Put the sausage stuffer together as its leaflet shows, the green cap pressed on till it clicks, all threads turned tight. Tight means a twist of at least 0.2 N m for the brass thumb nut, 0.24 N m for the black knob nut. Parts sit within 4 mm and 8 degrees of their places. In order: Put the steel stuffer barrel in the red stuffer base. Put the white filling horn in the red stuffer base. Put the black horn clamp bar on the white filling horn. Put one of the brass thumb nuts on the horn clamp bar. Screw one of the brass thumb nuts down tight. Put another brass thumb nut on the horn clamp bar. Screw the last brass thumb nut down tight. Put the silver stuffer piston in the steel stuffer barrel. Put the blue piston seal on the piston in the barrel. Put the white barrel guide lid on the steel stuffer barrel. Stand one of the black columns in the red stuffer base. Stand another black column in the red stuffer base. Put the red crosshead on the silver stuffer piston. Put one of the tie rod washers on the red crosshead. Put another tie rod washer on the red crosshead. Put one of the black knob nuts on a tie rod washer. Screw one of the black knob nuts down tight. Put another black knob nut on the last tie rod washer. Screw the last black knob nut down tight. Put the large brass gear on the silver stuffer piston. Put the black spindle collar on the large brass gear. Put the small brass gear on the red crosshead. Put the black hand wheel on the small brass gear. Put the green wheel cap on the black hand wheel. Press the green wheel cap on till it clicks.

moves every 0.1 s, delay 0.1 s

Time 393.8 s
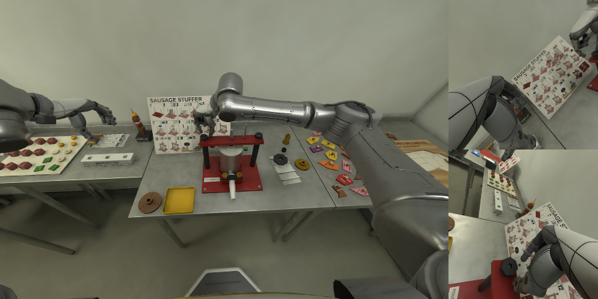C546 R479603375501600500416501554022t514522634i516575635m506547580r489543571e585562335 L399580352504598517479517404060t512487634i525411635m507411636r489410632e349524241 E497546

R491499481
R489499479t502510499i500501500
R490499480t502513499
R505499480t503514499
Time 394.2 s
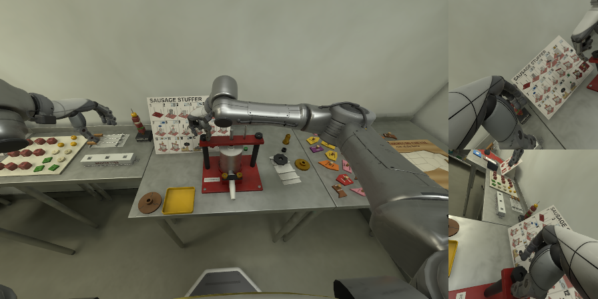C546 R475603369500600500416500554029t513517635i517577636m506547580r489543571e582564335 L399580351504598517479517404060t512487634i525411635m507411636r489410632e348524241 E497546

R523500481t502511499
R527500493t500500499
R520499507t499496500
R513499514
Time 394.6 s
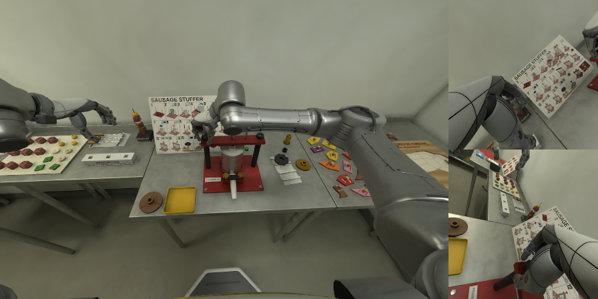C546 R482603364499600500416499554021t515527633i518582636m506547580r489543571e590564333 L400580352504598517479517404060t512487634i525411635m507411636r489410632e349525241 E497546

R513499518i498495499
R514500519i499489499
R513500517t500499500i499486498
R496499517i500487498e488495505
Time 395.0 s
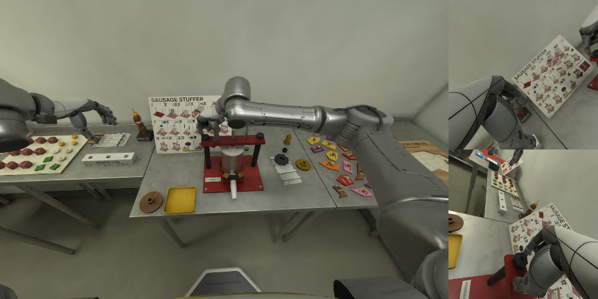C546 R487603372500600500416500554022t514525634i517578635m506547580r489543571e593563332 L400581352504598517479517404060t512487634i525411635m507411636r489410632e349525241 E497546

R477498516i499495499
R474498505i500502501
R483499492
R490499485i500503500
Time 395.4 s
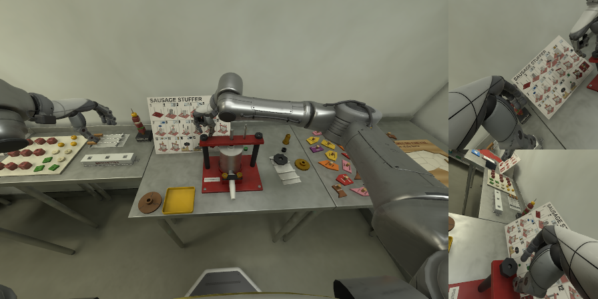C546 R479603376501600500416501554022t514523634i517575635m506547580r489543571e585562335 L399580352504598517479517404060t512487634i525411635m507411636r489410632e349524241 E497546

R491499480
R489499479t502509500
R490499480t502512499
R505500480t502513499
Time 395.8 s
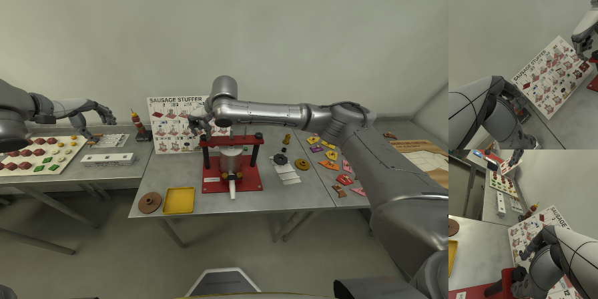C546 R475603369500600500416500554029t513517635i517577635m506547580r489543571e582563335 L399580351504598517479517404060t512487634i525411635m507411636r489410632e348524241 E497546

R523500481t502511499
R527500493t500501500
R520499507t499497500
R512499514t499495500
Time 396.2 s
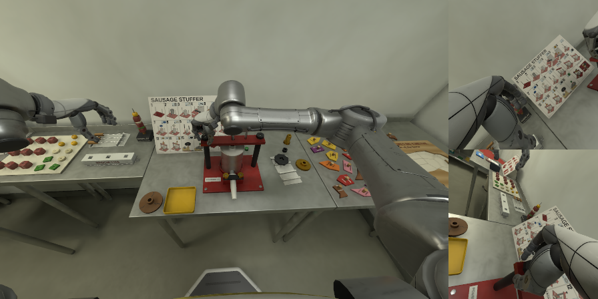C546 R482603364499600500416499554021t515527634i518581635m506547580r489543571e591564333 L400580352504598517479517404060t512487634i525411635m507411636r489410632e349525241 E497546

R513500518i498495500
R515500520i499490500
R514500519i498487499
R497499518i499487499
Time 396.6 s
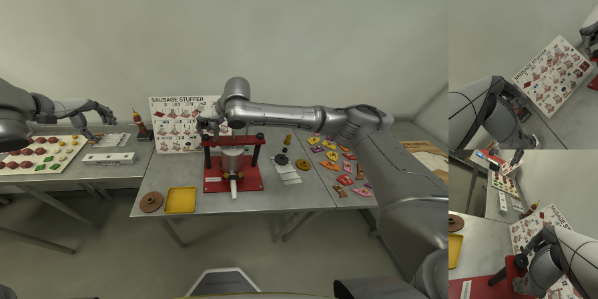C546 R487603371500600500416500554024t514524634i517582636m506547580r489543571e594563332 L400581352504598517479517404060t512487634i525411635m507411636r489410632e350525241 E497546

R478498516i499495499
R474499504i500501500
R482499491i500503500
R490499484i500503500
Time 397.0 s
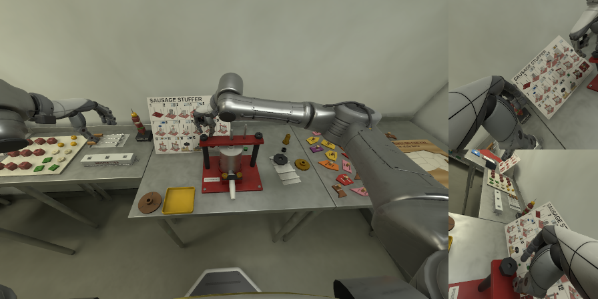C546 R479603375501600500416501554022t514523634i516575635m506547580r489543571e585563335 L399580351504598517479517404060t512487634i525411635m507411636r489410632e349524241 E497546

R490499480e493499502
R487498477t501508500e492501502
R486498479t502512500
R493499484t502514499
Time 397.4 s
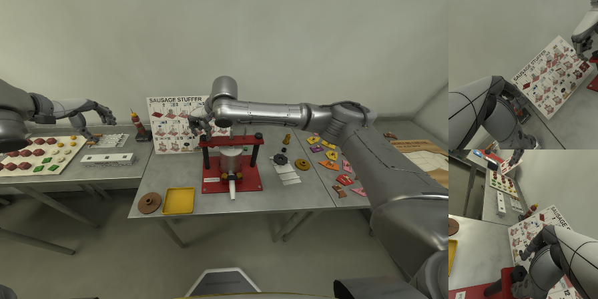C546 R474603368500600500416500554029t513517635i516577635m506547580r489543571e581563335 L399580351503598517479517404060t512487634i525411635m507411636r489410632e348524240 E497546

R503500490t502510499
R510500493t500501500
R512499495t500497500
R509499497t499496500
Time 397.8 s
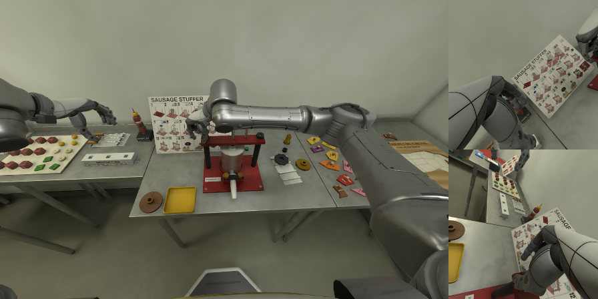C546 R477603364500600500416500554019t515527634i516577635m506547580r489543571e585564334 L400580352504598517479517404060t512487634i525411635m507411636r489410632e349524241 E497546

R505499501
R503499504t500498500
R503499505
hold
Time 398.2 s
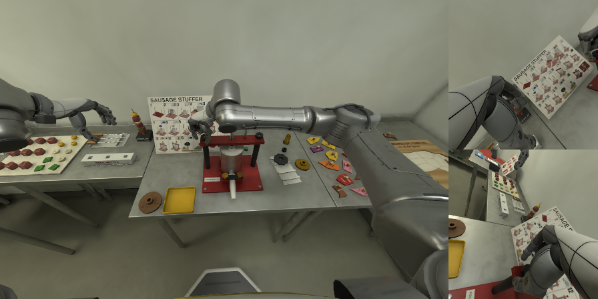C546 R478603366500600500416500554021t514525634i516577635m506547580r489543571e586563334 L399580352504598517479517404060t512487634i525411635m507411636r489410632e349524241 E497546

R503499500
hold
hold
hold
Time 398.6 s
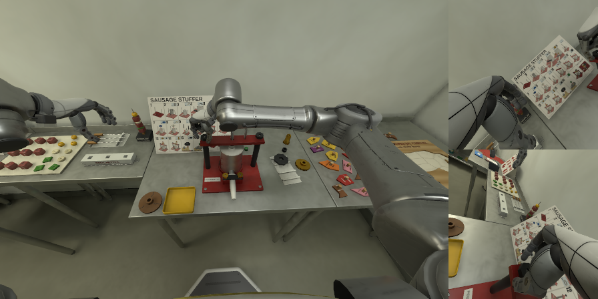C546 R479603367500600500416500554022t514524634i516577635m506547580r489543571e586563334 L400580352504598517479517404060t512487634i525411635m507411636r489410632e349524241 E497546

hold
R506499495
R511499492
R513499491
